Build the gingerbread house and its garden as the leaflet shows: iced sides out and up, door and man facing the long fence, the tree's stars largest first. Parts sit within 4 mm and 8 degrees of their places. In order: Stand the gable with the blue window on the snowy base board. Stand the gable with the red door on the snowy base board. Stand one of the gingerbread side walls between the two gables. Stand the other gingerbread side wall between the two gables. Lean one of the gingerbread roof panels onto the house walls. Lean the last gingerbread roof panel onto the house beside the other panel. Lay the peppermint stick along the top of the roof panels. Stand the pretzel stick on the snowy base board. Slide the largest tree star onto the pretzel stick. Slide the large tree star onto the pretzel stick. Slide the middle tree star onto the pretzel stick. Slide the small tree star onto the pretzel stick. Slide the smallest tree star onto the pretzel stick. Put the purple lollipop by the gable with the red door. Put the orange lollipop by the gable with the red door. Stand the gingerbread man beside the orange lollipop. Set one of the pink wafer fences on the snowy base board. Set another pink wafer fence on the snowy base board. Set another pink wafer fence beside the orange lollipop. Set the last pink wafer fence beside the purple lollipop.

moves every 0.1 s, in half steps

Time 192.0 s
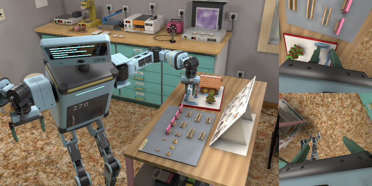C530 R369696497500600499417500445110e297648526 L571733642500600500407500536032e521683700

L447506407498502501500
L445506408498504501500
L444506406
L446506405500502500500
L447506407500504500500
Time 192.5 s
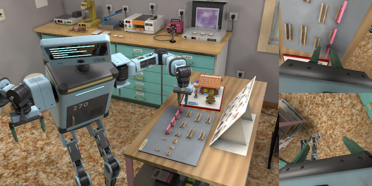C530 R369696497500600499417500445110e297649526 L556735616501600500407500538032e531684688

L445508408
L445506408498502501500
L447506407
L448508409500504500500e536510414
L449508413e530506410
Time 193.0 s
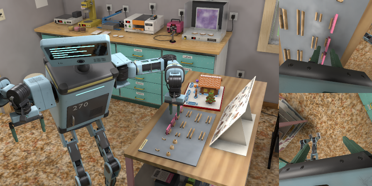C530 R369696497500600499417500445110e297649526 L541737590500600500408500540032e542687667

L456508425e522504422
L464514439498502501500
L477518460
L486520477
L494514490
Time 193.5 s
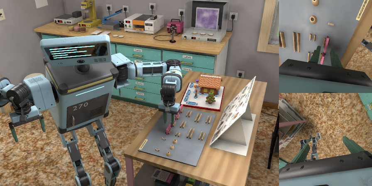C530 R369696497500600499417500445110e297649526 L532741576500600500409500541032e545689652

L497506499
L501502502
hold
hold
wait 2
L498506501
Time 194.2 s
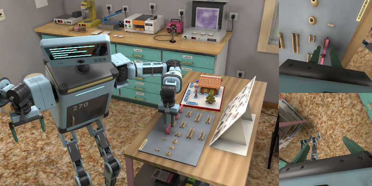C530 R369696497500600499417500445110e297649526 L532742575500600499409500541032e545689651

L498516501501500502500
L498528501
L500534500
L500532500
L500526500
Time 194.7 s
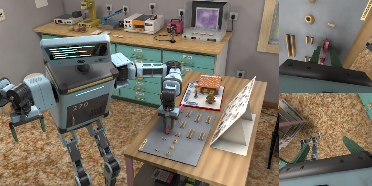C530 R369696497500600499417500445110e297649526 L532749576499600500409500541032e545692651

L500518500
L498510501
hold
hold
L502500499500498500468
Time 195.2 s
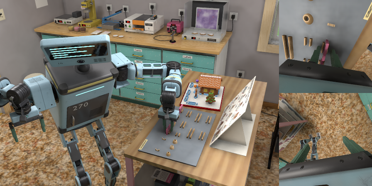C530 R369696497500600499417500445110e297649526 L532751576500600500409500541032e545693651

hold
hold
hold
hold
hold
L500484500
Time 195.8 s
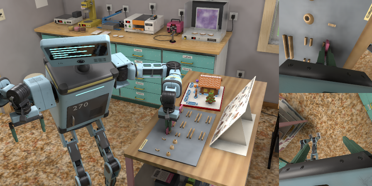C530 R369696497500600499417500445110e297649526 L532751576499600500409500541007e545693651

L500464500
L504448505500496500500
L510438513500490500500
L524438538500476500500
L538446562502462499500
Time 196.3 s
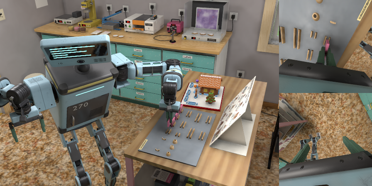C530 R369696497500600499416500445110e297649526 L535738579500600499405500532007e545688656

L549466577502450499500
L554486584500444500500
L556498589500444500500
L556502589502442499500
L556504589502442499500
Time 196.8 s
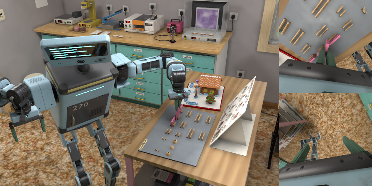C530 R369696497500600499417500445110e297649526 L549733603500600500402500480007e537685678

L555504588500444500500
L555504588500444500500e463498558
L556504589502442499500
L558504589502442499500
L557506587501444497500
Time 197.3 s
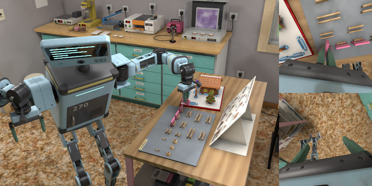C530 R369696497500600499417500445110e297649526 L565734627499600500427499431007e526684694

L554510584501446497500e473500530
L550516581502448499500
L541524568500456500500
L529532551502468499500
L518530529501482497500
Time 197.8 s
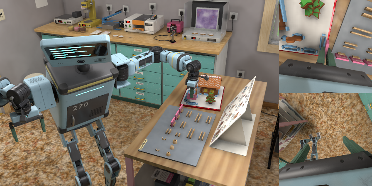C530 R369696497500600499417500445110e297649526 L577740647500600500464500407007e521683699

L510528513499492498500
L503518503
L500508500
hold
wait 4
L498502501
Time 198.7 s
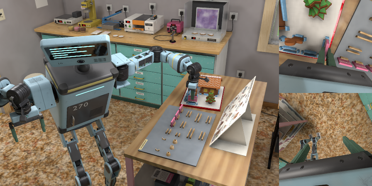C530 R369696497500600499417500445110e297649526 L578744649500600500467500406007e521683700

L497506503
L497508503
L496510502498500501500
L498512501
L498512501
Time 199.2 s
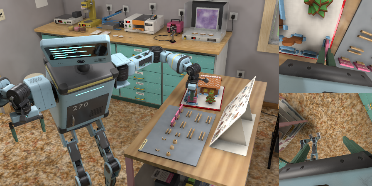C530 R369696497500600499417500445110e297649526 L578746649500600499467499406007e520683700

L500510500
L500510500
L500512500
L500512500
L500508500
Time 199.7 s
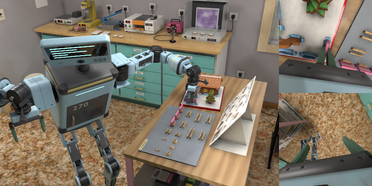C530 R369696497500600499417500445110e297649526 L578750649500600499467499406007e521683700

hold
hold
hold
L500500500500500500515
L500500500500500500513
hold
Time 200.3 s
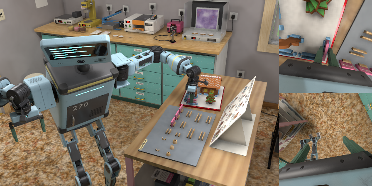C530 R369696497500600499417500445110e297649526 L578750649500600499467499406020e521683700

hold
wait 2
L500492500
L500484500
L500474500e497508503
L498466496500502500512
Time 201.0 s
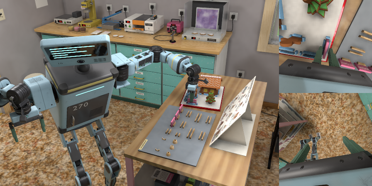C530 R369696497500600499417500445110e297649526 L578747649500600499467499406020e520683700

L491462484500512500500
L481462469500526500500
L469472450500542500500
L459486437501554502500
L454496430501558502500
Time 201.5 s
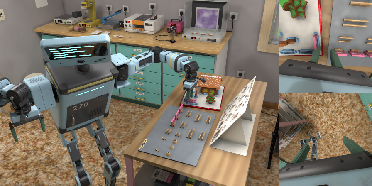C530 R369696497500600499416500445110e297649526 L571738639500600499440499420032e522683699

L454498430500560500500
L452498431500560500500
L452500431500558500500
L454500430500558500500
L455500432501560502500
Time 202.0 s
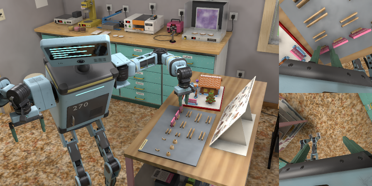C530 R369696497500600499417500445110e297649526 L558738620500600500406500465032e529684691

L455500432501560502500
L454500430500558500500
L455500432498556501500
L457502438498554501500
L465504445500548500500
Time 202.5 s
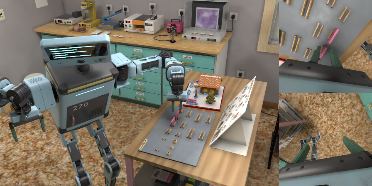C530 R369696497500600499417500445110e297649526 L546738601500600500402500520032e537686678

L471508456500538500500
L479514470501526502500
L487518484501514502500
L495514493500506500500
L499506498
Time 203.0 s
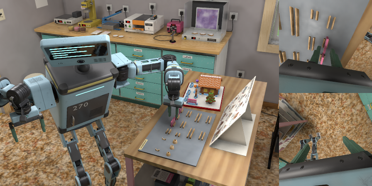C530 R369696497500600499417500445110e297649526 L541742594500600501409500541032e540688670

hold
hold
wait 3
L499508498
L499516498498500501500
L498526501
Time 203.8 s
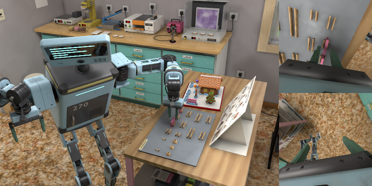C530 R369696497500600499416500445110e297649526 L541743593500600500409500541032e540688670

L498534501e501500502
L500534500e501498497
L500526500
L500516500
L500508500
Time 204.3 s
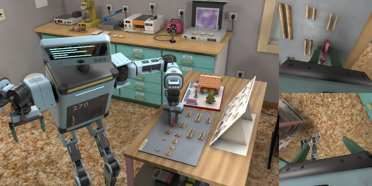C530 R369696497500600499417500445110e297649526 L540751594500600500409500541032e540689670

L500504500
hold
hold
L500500500500498500468
hold
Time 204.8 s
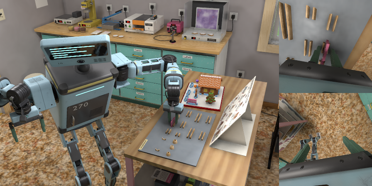C530 R369696497500600499417500445110e297649526 L540752594500600500409500541030e540689670

hold
hold
hold
hold
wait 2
L500484500
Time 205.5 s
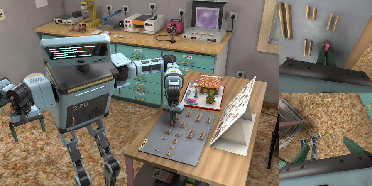C530 R369696497500600499417500445110e297649526 L540751594500600500409500540007e540689670

L500464500
L502446506
L508436514
L519436542
L529446570502498499500
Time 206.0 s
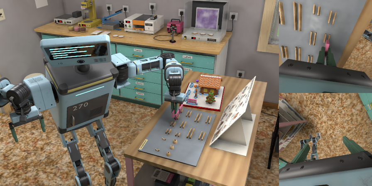C530 R369696497500600499417500445110e297649526 L543736600500600499409500540007e538686675

L537468591502496499500
L540488598500496500500
L541500600500496500500e446494574
L543504599e447500565
L543506601502496499500e446500559
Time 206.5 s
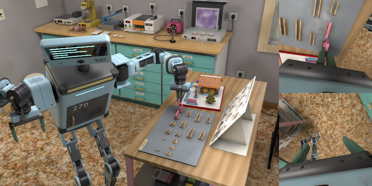C530 R369696497500600499416500445110e297649526 L555734627500600499407500537007e525684696

L542506602e449496549
L541506600503496501500e450496546
L541504600e458498534
L542508597500496500500e459500532
L538516593
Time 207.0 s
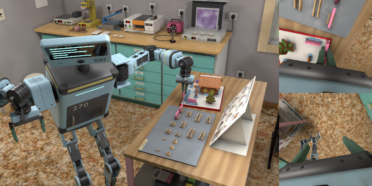C530 R369696497500600499417500445110e297649526 L566736655499600499406500534007e512684707

L532524578502498499500
L524530559502498499500
L514532535
L506530515
L502520504
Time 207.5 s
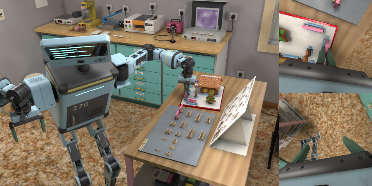C530 R369696497500600499417500445110e297649526 L571744666500600500406500533007e508683710

hold
hold
L500500500
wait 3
L500502500
L500508500e500506500
L500510500500498500500e500506500
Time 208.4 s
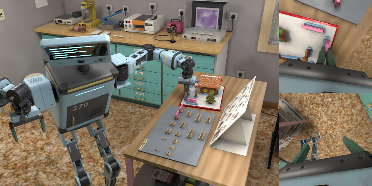C530 R369696497500600499416500445110e297649526 L571745666500600500406500533007e508683710

L500510500e502506499
L500510500
L500512500
L500512500
L500510500
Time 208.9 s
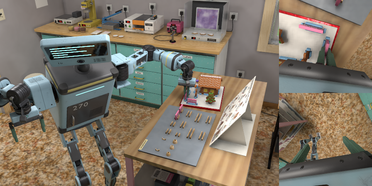C530 R369696497500600499417500445110e297649526 L571748666500600500405500532007e508684710

L500510500
L500512500
L500508500
L500504500
hold
hold
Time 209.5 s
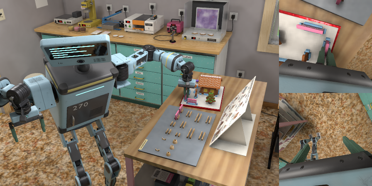C530 R369696497500600499417500445110e297649526 L571750666500600500405500532007e508684710

L500500500500500500515
L500500500500500500513
hold
hold
hold
hold
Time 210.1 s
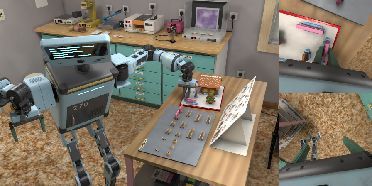C530 R369696497500600499417500445110e297649526 L571750666500600500405500532020e508684710

L500494500
L500484500
L500474500
L498466496500500500512
L492460481
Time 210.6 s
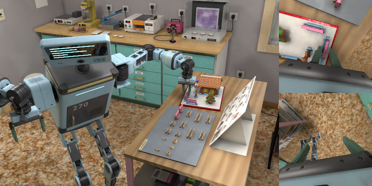C530 R369696497500600499417500445110e297649526 L570744665500600500405500532032e508683710

L485462463500502500500e509504494
L476474436500504500500e517508489
L467486414500504500500
L463494405500504500500
L463498405500506500500
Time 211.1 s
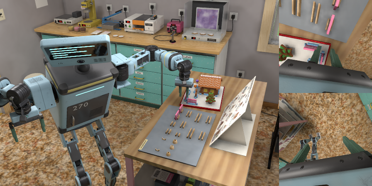C530 R369696497500600499417500445110e297649526 L562738645500600500407500536032e513683706

L461498406
L461498404498504501500
L462500407499506503500
L466500412
L471504423500504500500
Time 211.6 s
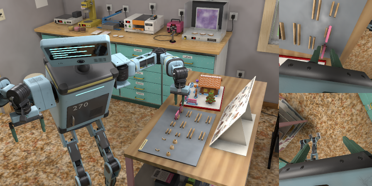C530 R369696497500600499416500445110e297649526 L552738620500600500408500540032e526684694

L475510439
L484514461
L492518480
L496514491
hold
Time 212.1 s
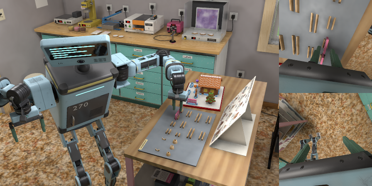C530 R369696497500600499417500445110e297649526 L549742612500600500409500540032e532685687

L500502500500502500500
hold
hold
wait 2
L500506500
L498514501498500501500
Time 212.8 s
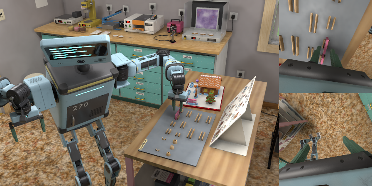C530 R369696497500600499417500445110e297649526 L549743612500600500409500541032e532685687

L498526501498498501500
L498534501
L500532500
L500526500
L500516500
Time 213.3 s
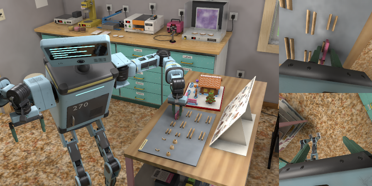C530 R369696497500600499417500445110e297649526 L549751612500600500409500540032e532685687

L500508500
L500504500
hold
hold
L500498500500500500468
hold
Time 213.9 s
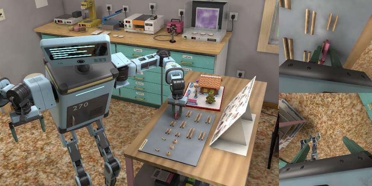C530 R369696497500600499417500445110e297649526 L549751612500600500409500540026e532685686

L500500500
hold
hold
hold
hold
hold
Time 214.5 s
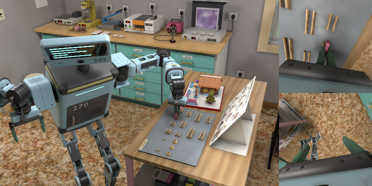C530 R369696497500600499417500445110e297649526 L549751612500600499409500540007e532685687

L500484500
L501464502
L502446506
L507436517e493500514
L518436544500498500500e476502531
